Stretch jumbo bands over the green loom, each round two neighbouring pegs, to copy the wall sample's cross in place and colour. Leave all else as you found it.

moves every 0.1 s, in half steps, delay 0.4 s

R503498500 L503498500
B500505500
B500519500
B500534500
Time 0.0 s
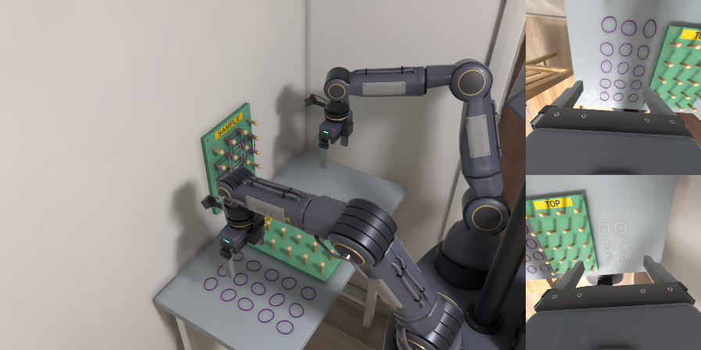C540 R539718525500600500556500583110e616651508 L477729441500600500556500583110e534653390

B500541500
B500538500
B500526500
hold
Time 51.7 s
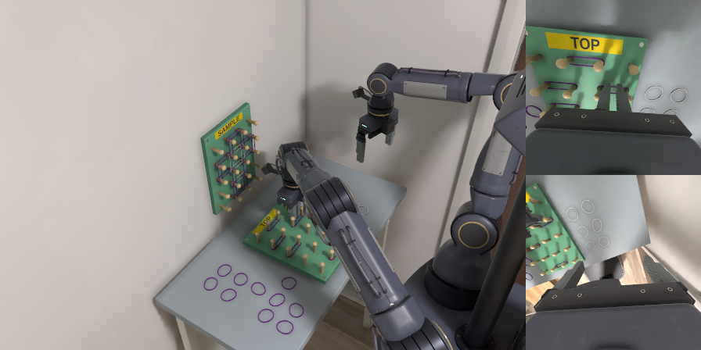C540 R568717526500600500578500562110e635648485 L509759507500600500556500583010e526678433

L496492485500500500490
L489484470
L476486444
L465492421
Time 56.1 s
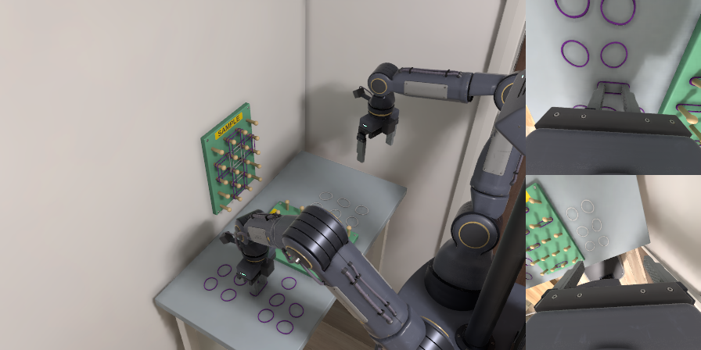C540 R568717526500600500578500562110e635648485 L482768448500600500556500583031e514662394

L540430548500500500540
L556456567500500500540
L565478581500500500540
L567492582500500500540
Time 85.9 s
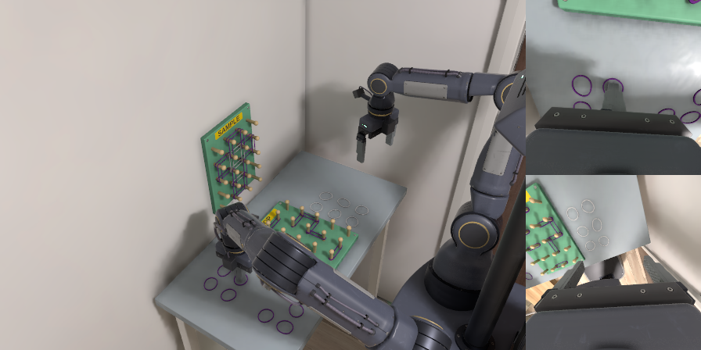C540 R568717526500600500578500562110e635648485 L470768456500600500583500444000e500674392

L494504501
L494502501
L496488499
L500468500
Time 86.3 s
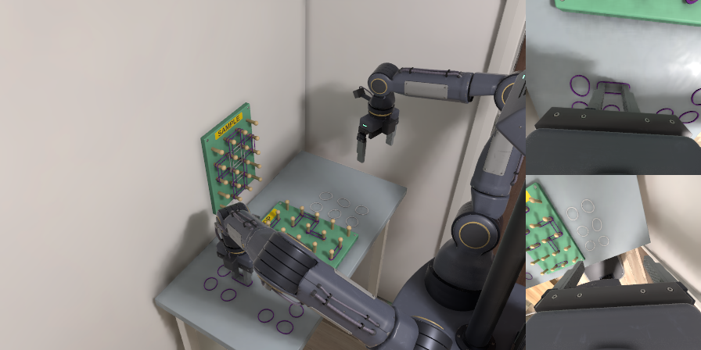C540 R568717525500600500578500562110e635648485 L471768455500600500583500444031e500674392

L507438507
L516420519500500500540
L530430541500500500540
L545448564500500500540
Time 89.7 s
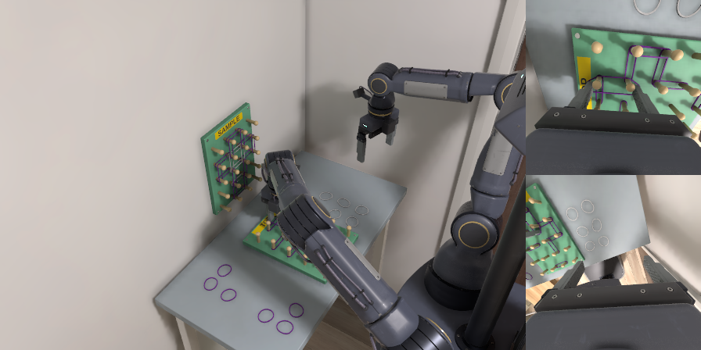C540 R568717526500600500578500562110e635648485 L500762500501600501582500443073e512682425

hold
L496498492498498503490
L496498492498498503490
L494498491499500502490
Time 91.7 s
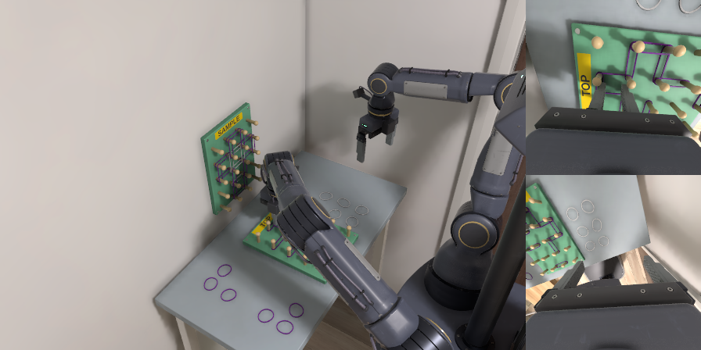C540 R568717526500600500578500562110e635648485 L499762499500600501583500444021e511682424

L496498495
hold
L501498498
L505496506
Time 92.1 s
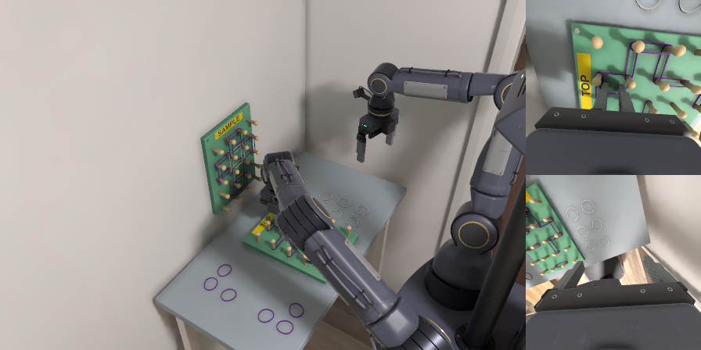C540 R568717526500600500578500562110e635648485 L499762499500600501583500444011e511682424

L511494513
L514492518
L517492522
L518494523
L516478519
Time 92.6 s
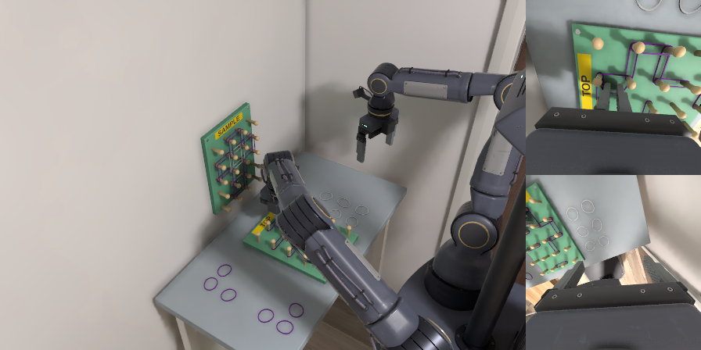C540 R568717526500600500578500562110e635648485 L499762500500600501583500444011e512682425

L511450513
L507446505
L503470500
hold
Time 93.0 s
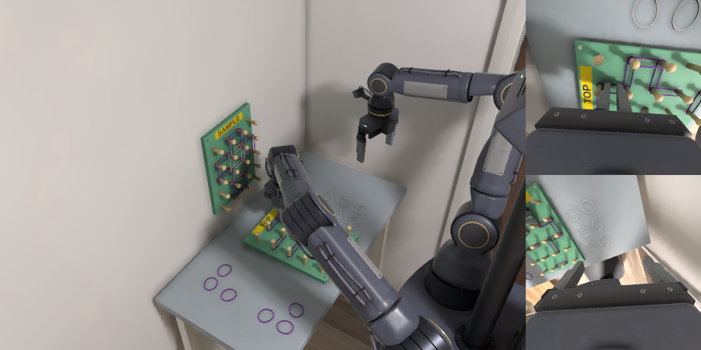C540 R568717526500600500578500562110e635648485 L503761505500600500583500444011e515684429

hold
L501498498
L495494494500500500489
L483486483
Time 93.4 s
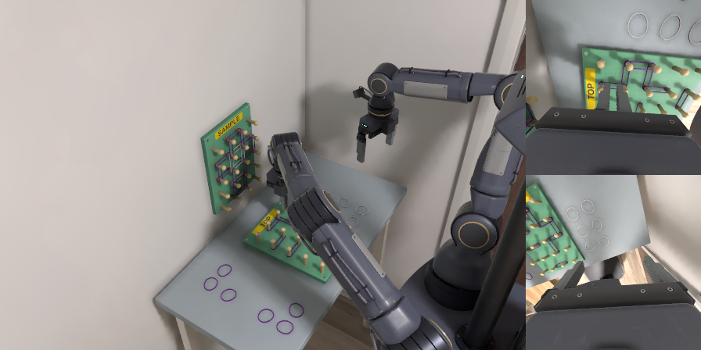C540 R568717526500600500578500562110e635648485 L504752507500600500583500444011e517682430

L462484463
L440490440
L425496427
L421498422
L421498422e461494441
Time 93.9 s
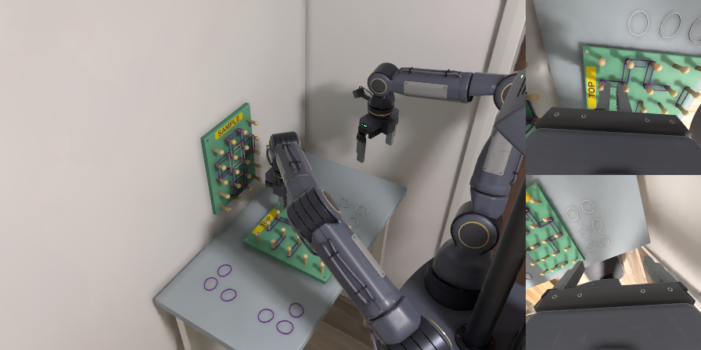C540 R568717526500600500578500562110e635648485 L503751506500600500583500444011e517681429

L421498424
L421502424
L421508424
L424522424
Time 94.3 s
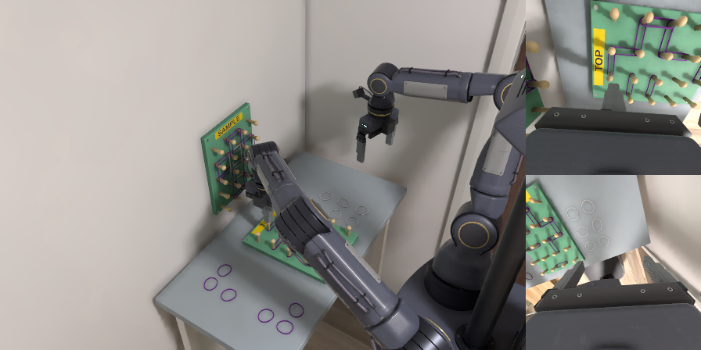C540 R568717526500600500578500562110e635648485 L488750491500600500583500444000e510677417

L433540432
L448548448
L471546472
L491532489
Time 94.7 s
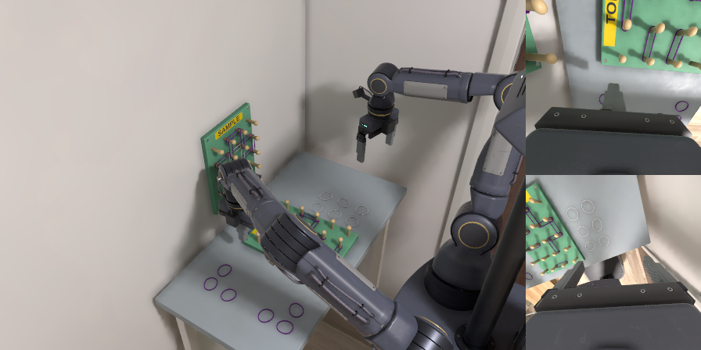C540 R568717526500600500578500562110e635648485 L470751475500600500583500444000e503677405

L500516497
hold
hold
hold
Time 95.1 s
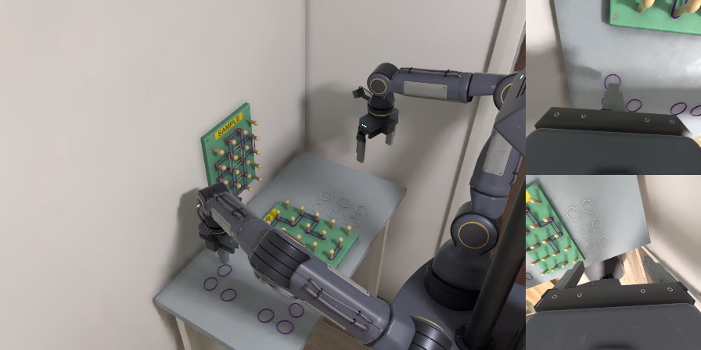C540 R568717525500600500578500562110e635648485 L459760465500600500583500444000e498680400

L498510496
L497522493
L499524494
L501518498
L501512498
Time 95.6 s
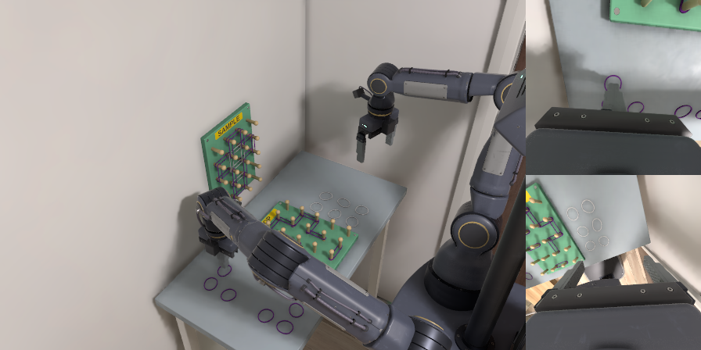C540 R568717526500600500578500562110e635648485 L459763464500600500583500444000e497681400

L501506498500500500532
L501502498
hold
hold
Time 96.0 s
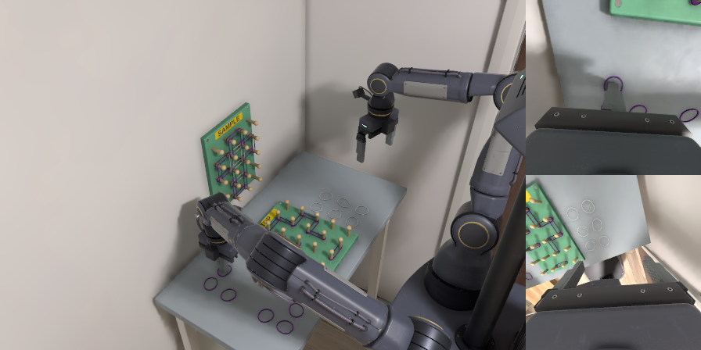C540 R568717526500600500578500562110e635648485 L458767464500600500583500444000e496683400

hold
hold
L497500500
L497486500
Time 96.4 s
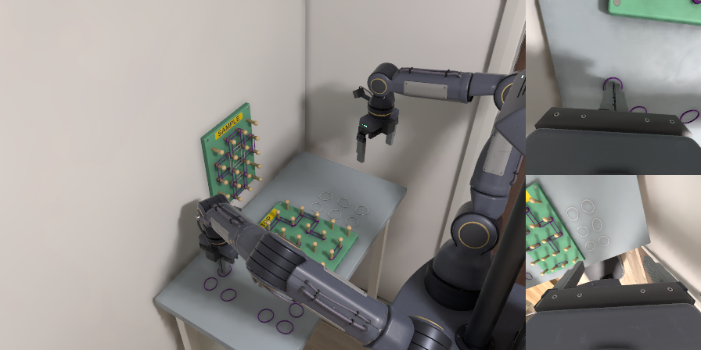C540 R568717525500600500578500562110e635648485 L459768463500600500583500444010e496683400

L502468501
L511438505
L521420512500500500540
L541430529500500500540
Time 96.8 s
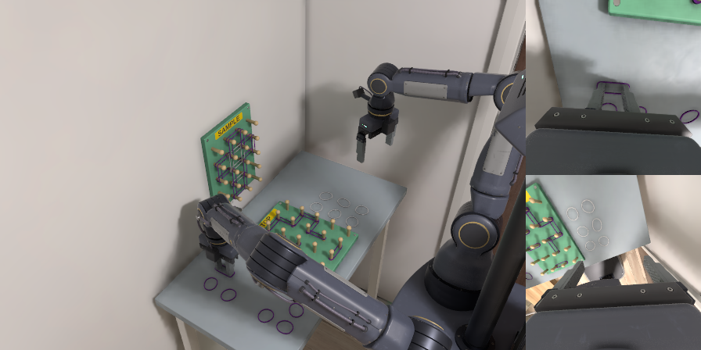C540 R568717526500600500578500562110e635648485 L458768464500600500583500444031e496683400

L560448547500500500540
L573472557500500500540
L577486560500500500532
L579496561
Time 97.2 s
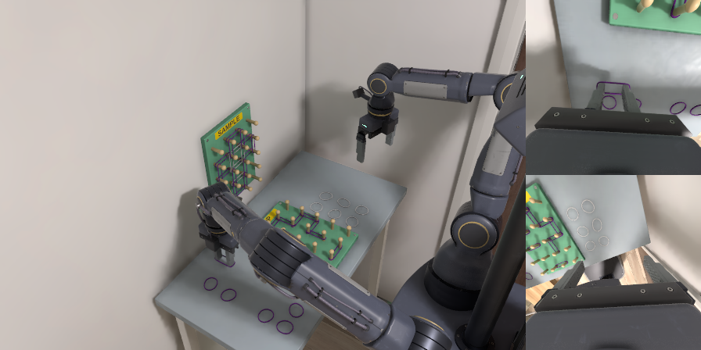C540 R568717526500600500578500562110e635648485 L460757465500600500583500444031e499679400

L579500561e519506543
L576500559
L569504554
L553510540
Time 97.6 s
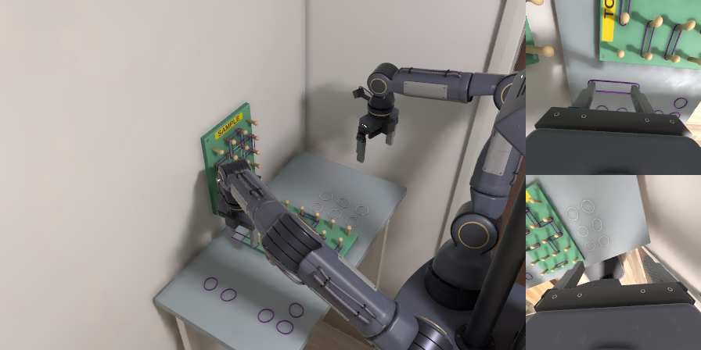C540 R568717526500600500578500562110e635648485 L474749477500600500583500444069e505675406

L531516522
L514510508
hold
hold
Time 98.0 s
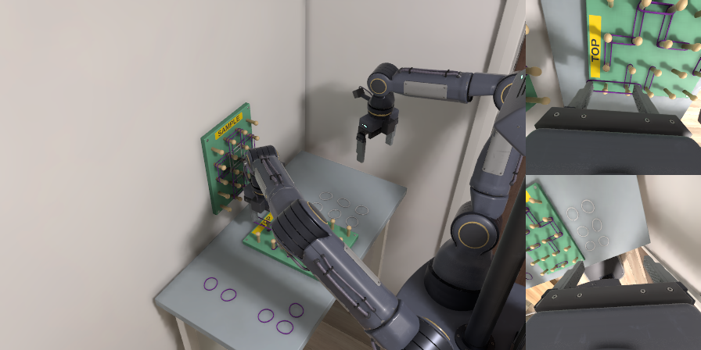C540 R568717526500600500578500562110e635648485 L491750490500600500583500444073e510676415

hold
hold
hold
L500500497
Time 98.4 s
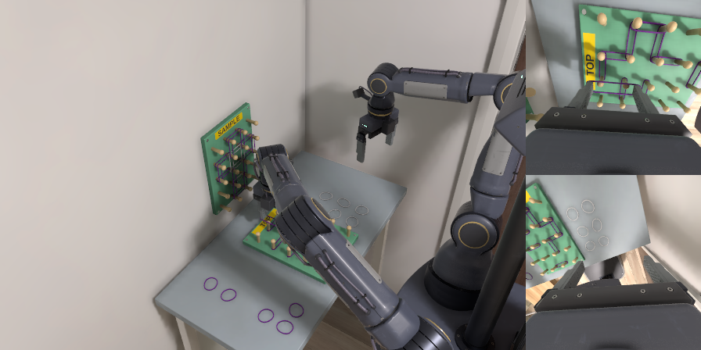C540 R568717526500600500578500562110e635648485 L495752493500600500583500444073e511677418

hold
hold
L500498497
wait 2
L501508498
L501520498
L501532498
L501534498
L500532497
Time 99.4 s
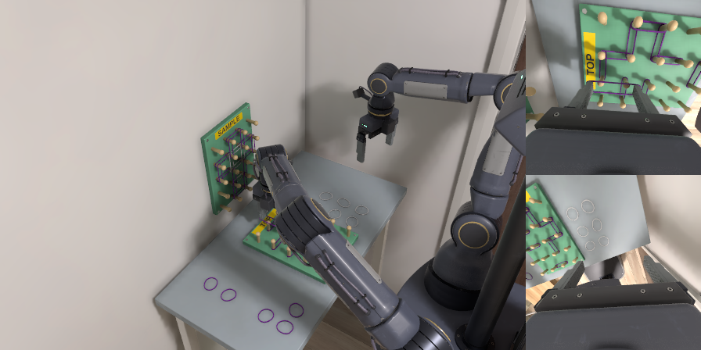C540 R568717526500600500578500562110e635648485 L495752493500600500583500444073e511677418

L497526493
L491514481
L485502472
L486498475
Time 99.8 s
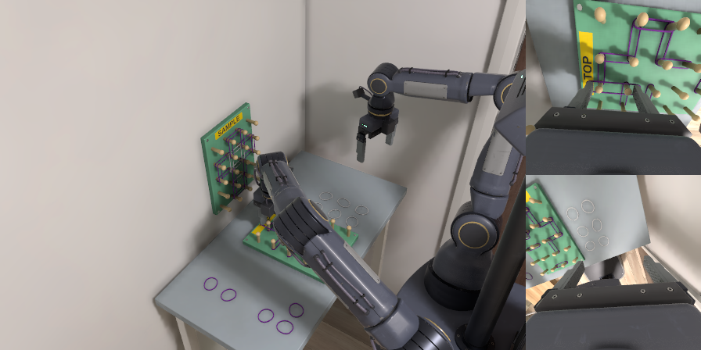C540 R568717526500600500578500562110e635648485 L495759493500600500583500444073e510679419

L486498478
L489498485
L491498489499500502490
L491498489499498502490
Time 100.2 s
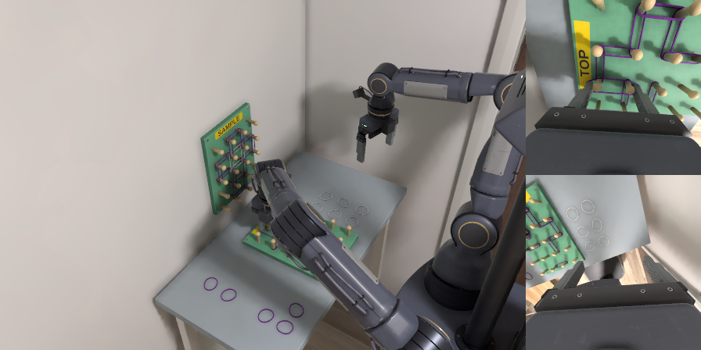C540 R568717526500600500578500562110e635648485 L493762490500600500583500444073e508679417

L491498489499498502490
hold
L494500491496500502500
L494500491496500502490
